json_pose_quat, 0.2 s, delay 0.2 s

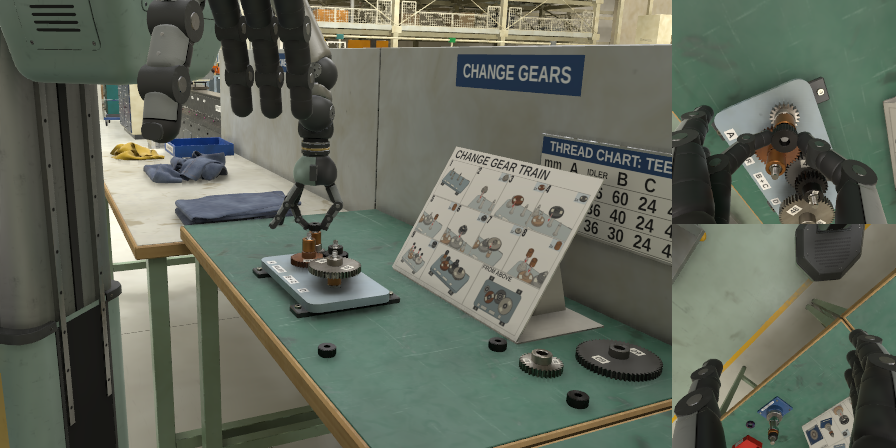R 375 -395 423, 0 0 -100, 0 100 0, 126, tips 0 -75 145, 23 74 147, 0 74 147, -23 74 147. L 133 520 107, 0 0 -100, 97 22 0, 22, tips 0 21 144, 23 -78 145, 0 -19 146, -23 -86 142. Base. Camera 553 -763 450, -27 93 -25, 96 28 2
{"right": {"position": [0.375, -0.395, 0.423], "rotation": [0.001, 0.000, -1.000, 0.000], "gripper": 0.126, "thumb": [0.000, -0.075, 0.145], "index": [0.023, 0.074, 0.147], "middle": [0.000, 0.074, 0.147], "ring": [-0.023, 0.074, 0.147]}, "left": {"position": [0.133, 0.520, 0.107], "rotation": [0.001, -0.623, -0.782, 0.000], "gripper": 0.022, "thumb": [0.000, 0.021, 0.144], "index": [0.023, -0.078, 0.145], "middle": [0.000, -0.019, 0.146], "ring": [-0.023, -0.086, 0.142]}, "base": [0.000, 0.000, 0.000]}

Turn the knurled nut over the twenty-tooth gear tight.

{"right": {"position": [0.375, -0.396, 0.423], "rotation": [0.002, 0.000, -1.000, -0.001]}, "left": {"position": [0.132, 0.520, 0.107], "rotation": [0.001, -0.914, -0.405, 0.000], "gripper": 0.007, "thumb": [0.000, 0.006, 0.138], "middle": [0.000, 0.003, 0.137], "ring": [-0.023, -0.088, 0.140]}}
